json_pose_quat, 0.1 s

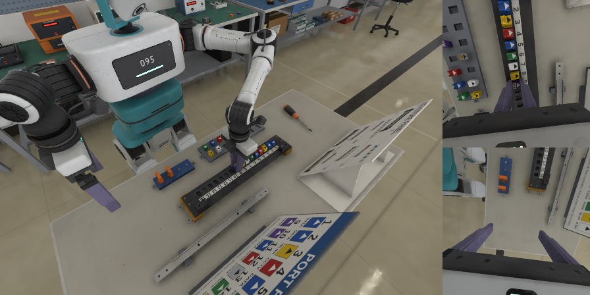R 365 -298 248, 0 0 -100, 99 -12 0, 128. L 475 83 57, 0 0 -100, 99 -12 0, 21. Base. Camera 750 -260 679, -47 45 -76, 70 71 -1
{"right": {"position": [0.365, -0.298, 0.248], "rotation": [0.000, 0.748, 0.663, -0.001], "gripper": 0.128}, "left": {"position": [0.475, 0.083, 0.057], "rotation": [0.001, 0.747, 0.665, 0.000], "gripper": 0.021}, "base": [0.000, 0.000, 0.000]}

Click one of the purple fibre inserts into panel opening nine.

{"left": {"gripper": 0.032}}
